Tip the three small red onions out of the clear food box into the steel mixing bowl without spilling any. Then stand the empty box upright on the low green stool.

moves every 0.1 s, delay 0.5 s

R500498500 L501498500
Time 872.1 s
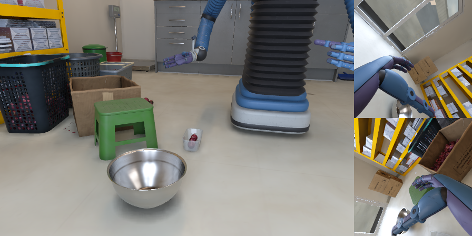C520 R501536580483493402407533514116t515473639i523611642m506611642r489611637e557481734 L600511422403483519521490597116t515527639i523389642m506389642r489389637e722521537

hold
R501500500500500499500
R502502500499500497500 L500498501
R502505499498500494500
R502508497497500492500
R503510496497500489500
R504513496497500487500
R506515495496500484500
R507517494495500482500
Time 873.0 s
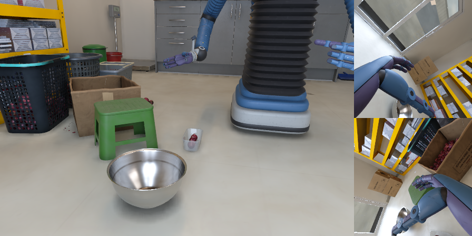C520 R501537580483493402407535514116t515473639i523611642m506611642r489611637e557481733 L600511422403484519521490597116t515527639i523389642m506389642r489389637e722521537

R508519493494500480500e501509494
R510521492493501478500e502510493
R512521491493501475500e499510492
R514521490492501473500
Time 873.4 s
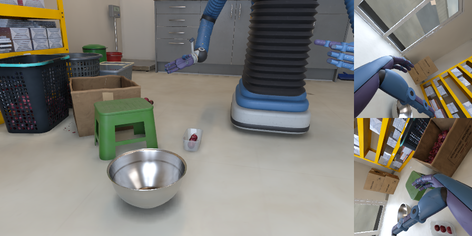C520 R502543578481491402415552511116t515473639i523611642m506611642r489611637e557483732 L600511422403484519521490597116t515527639i523389642m506389642r489389637e722521537

R516523488491501472500
R517522486490502470500e496511489
R519521486490503468500e497511489
R521520485489503466500e496511489
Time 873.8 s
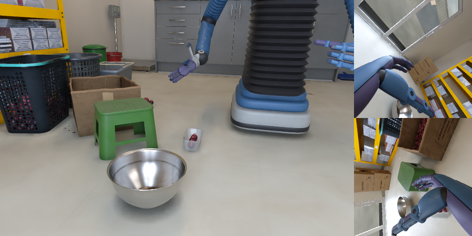C520 R505551575478488403432573507116t515473639i523611642m506611642r489612637e558486730 L600511422403484519521490597116t515527639i523389642m506389642r489389637e722521537

R522519484488503465500
R522516482487504464500
R523514481486505463500
R523512480486505462500
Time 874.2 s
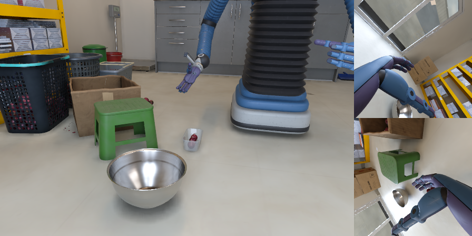C520 R511560570470485406467594496116t515473639i523611642m506611642r489612637e558491726 L600511422403484519521490597116t515527639i523389642m506389642r489389637e722521537

R523508479486505461500
R521506479485506460500
R519504478484507459500e496514484
R517502478484508459500e494514484
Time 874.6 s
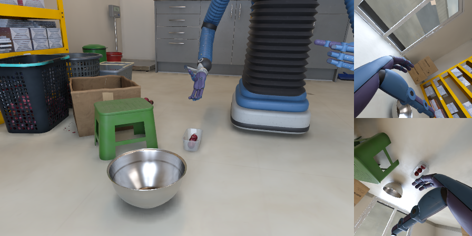C520 R521570562456487411522594475116t515473639i523611642m506611642r489612637e558498720 L600511422403483519521490597116t515527639i523389642m506389642r489389637e722521537

R513499479484509459500e493513484
R511498479484509459500e495513483
R508497480484510459500e496513482
R505497481483510459500e497513482
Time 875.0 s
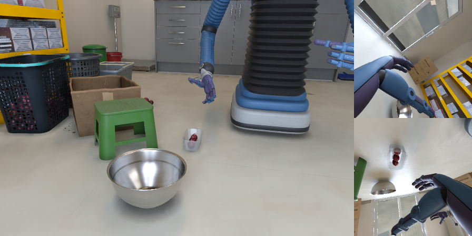C520 R528574555444496417561566456116t515473639i523611642m506611642r489612637e558502715 L600511422403483519521490597116t515527639i523389642m506389642r489389637e722521537

R501499483483511460500e497513482
R498498483483512461500e497513481
R495500485484513462500e498512481
R494502486484513463500e499512481
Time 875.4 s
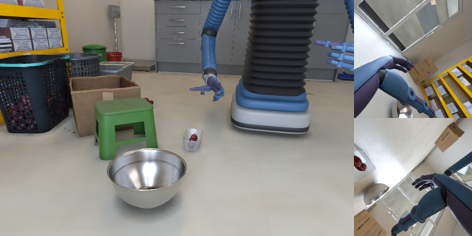C520 R534576546436513424577509437116t515473639i523611642m506611642r489612637e557508709 L600511422403483519521490597116t515527639i523389642m506389642r489389637e722521537

R491504488484514464500e499512481
R490507491485515465500e499511482
R488508493486516467500e499511482
R488510494487516468500e500510482
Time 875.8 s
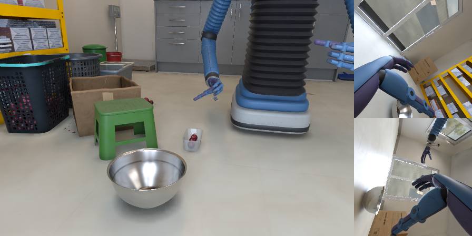C520 R534577539438533429554451431116t515473639i523611642m506611642r489612637e556513701 L600511422403483519521490597116t515527639i523389642m506389642r489389637e722521537

R488514496487516470500e500510482
R489515498488516472500e500510483
R490517500489517474500e501509484
R491518501490517475500e501509484
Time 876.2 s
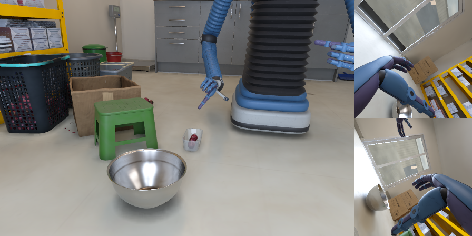C520 R531580534446548431504420441116t515473639i523611642m506611642r489612637e555518694 L600511422403483519521490597116t515527639i523389642m506389642r489389637e722521537

R492518501491517477500e500507484
R493520503493516479500e500507485
R496518503494515481500e500506486
R497519505494515483500e501506487
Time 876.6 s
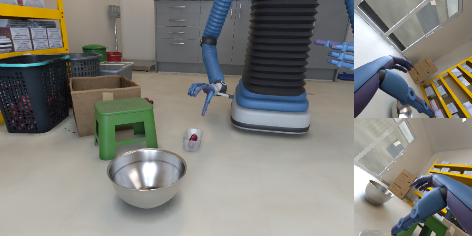C520 R526586532454557432456419462116t515473639i523611642m506611642r489612637e554521687 L600511422403483519521490597116t515527639i523389642m506389642r489389637e722521537

R498517505495515485500e500506487
R499517506496513486500e500505488
R500515506497512487500e500504490
R501513505498511489500e500504490
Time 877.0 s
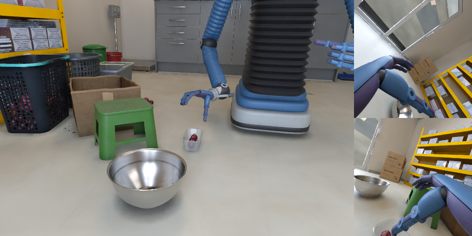C520 R523596533459564434421439490116t515473639i523611642m506611642r489612637e553525680 L600511422403483519521490597116t515527639i523389642m506389642r489389637e722521537

R502512505498510490500e500504491
R502510504498508492500e500503492
R502508503499507494500e500502493
R501506503500506495500e500502493
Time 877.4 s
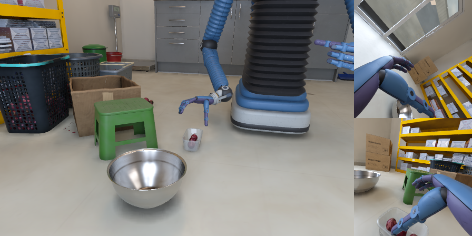C520 R522604535461567437411456509116t515473639i523611642m506611642r489612637e553526676 L600511422403483519521490597116t515527639i523389642m506389642r489389637e722521537

R501504503500504496500e500502495
R501502502500502497500e500501497
R500500501500501499500e500501498
Re500501498
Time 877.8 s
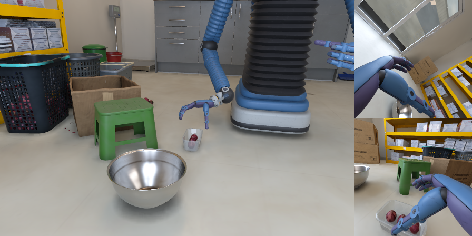C520 R523610537462570440407470523116t515473639i523611642m506611642r489612637e553527673 L600511422403483519521490597116t515527639i523389642m506389642r489389637e722521537

hold
hold
hold
hold
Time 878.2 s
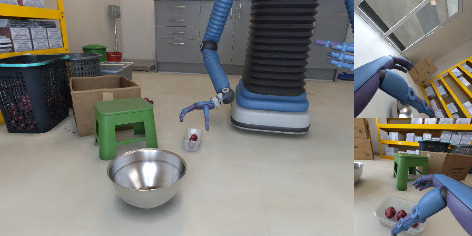C520 R523613538463572442407476529116t515473639i523611642m506611642r489612637e553528671 L600511422403483519521490597116t515527639i523389642m506389642r489389637e722521537

R500498500
R500497500
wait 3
R500506499500501500500
R500515496499502500500
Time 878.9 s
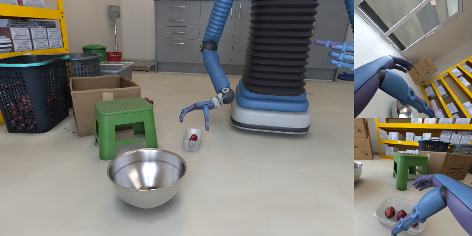C520 R523613538463572442408476530116t515473639i523611642m506611642r489612637e553528671 L600511422403483519521490597116t515527639i523389642m506389642r489389637e722521537

R498526490
R497532485e504510470
R496530484
R497525487t500502501i500498500m500498500r500498500
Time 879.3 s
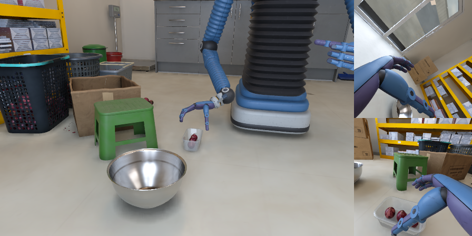C520 R523613538463572442408476530116t515473639i523611642m506611642r489612637e553528672 L600511422403483519521490597116t515527639i523389642m506389642r489389637e722521537

R499517491t500504502i500495500m500495500r500495500
R499509494i500495500m500495500r500495500
R499503497i500498500m500499500
Rt500508503i500495501m500497500
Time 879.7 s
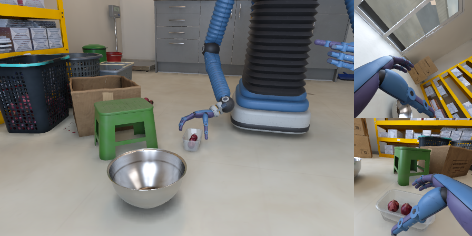C520 R522624534461572442408476532116t515473639i523611642m506611642r489612637e555531663 L600511422403483519521490597116t515527639i523389642m506389642r489389637e722521537

Rt500501500i500499500m500499500
Rt500502500i500499500r500498500
Rt500503499i500498499m500497500r500495500
Rt500505500i500496500m500495500r500495500
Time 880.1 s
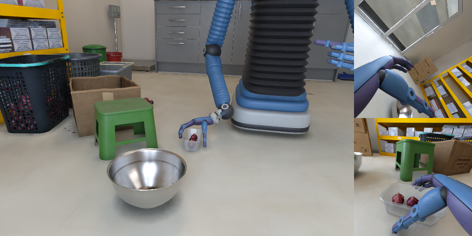C520 R521631530462572442408476532114t515477640i523606642m506606642r490607637e556533655 L600511422403483519521490597116t515527639i523389642m506389642r489389637e722521537

Rt500506500i500495500m500495500r500495500
Rt499504503i500495500m500495500r500495500
Rt500506500i500495500m500495500r500495500
Rt500507499i500495500m500495500r500495500
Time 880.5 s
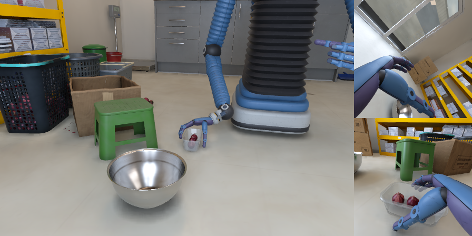C520 R521632530462572442408476531109t515480641i523604642m506605642r490605637e556533655 L600511422403483519521490597116t515527639i523389642m506389642r489389637e722521537

Rt500502500i500495500m500495500r500495500
Rt500496500i500495500m500495500r500495500
Ri500495500m500495500r500495500
Ri500495500m500495500r500495500
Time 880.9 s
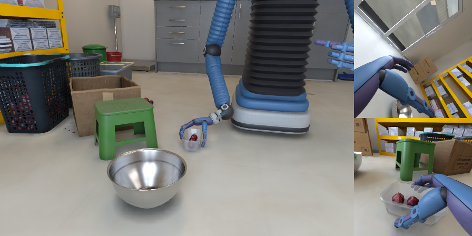C520 R521632530462572442408476531094t515488643i523597642m506598642r490597637e556533655 L600511422403483519521490597116t515527639i523389642m506389642r489389637e722521537

Ri501500500m500495500r500495500
Rt500507502i500499500m501500500r500500501
Rt499517506i500494500m500498500
Rt499523507i499489500m500496499r500499500
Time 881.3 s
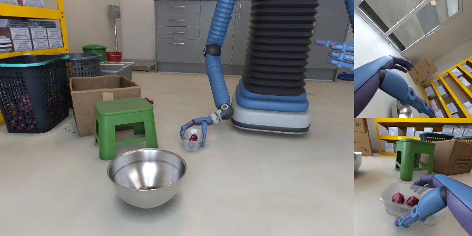C520 R521632530462572442408476531088t515489643i523592642m506592642r490592637e556533655 L600511422403483519521490597116t515527639i523389642m506389642r489389637e722521537

Rt499523505i499485500m500493499r500497500
Rt499516503i499485500m500493499r500495500
Rm500493499
Ri500486500r500495500
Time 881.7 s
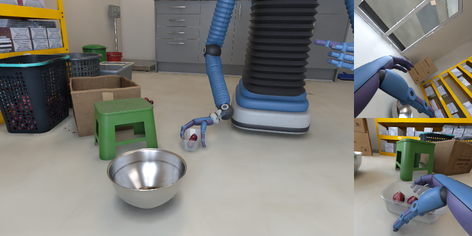C520 R521632530462572442408476531094t516484642i523596642m506591642r490592638e557533655 L600511422403483519521490597116t515527639i523389642m506389642r489389637e722521537

hold
hold
R500493500
R499487499
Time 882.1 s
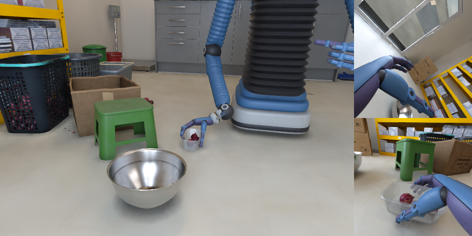C520 R521632530462572442408476531084t515494645i522595642m506590642r490592637e557533655 L600511422403483519521490597116t515527639i523389642m506389642r489389637e722521537

R498477497
R496468493e491496508
R492459487500499500500t499514502i500487500r500495500e486495506
R488454481500497500500e484495503
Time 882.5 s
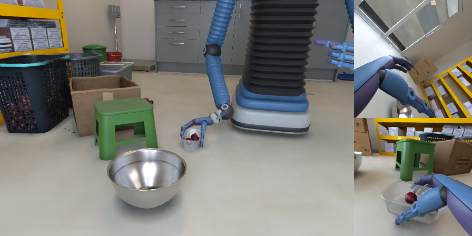C520 R521632530462572442408476531086t515491645i523595642m506590642r490591637e557533655 L600511422403483519521490597116t515527639i523389642m506389642r489389637e722521537

R484453475500497500500e483496497
R481456470500497500500e482498489
R479461464500497500500t500518504i500487500r501496501e482500481
R476466460500497501500e481500475
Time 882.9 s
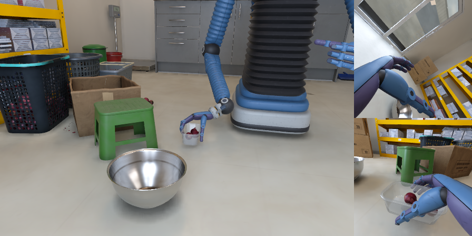C520 R520621528462572442408476531086t515491645i523595642m506590642r489591637e555532658 L600511422403483519521490597116t515527639i523389642m506389642r489389637e722521537

R474471457500497501500
R472475455500497500500
R472481454500496500500
R472485453500496500500e482498459
